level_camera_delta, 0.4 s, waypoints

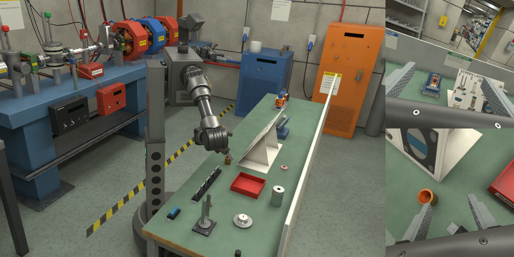R 251 912 1546, 55 80 25, 42 -1 -91, 60. L 289 525 2302, 85 7 -53, -51 -14 -85, 110. Base. Camera 1009, 2 44 90, 100 -5 0

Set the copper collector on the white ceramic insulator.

R496526551500483501500 L500500500 B500500500
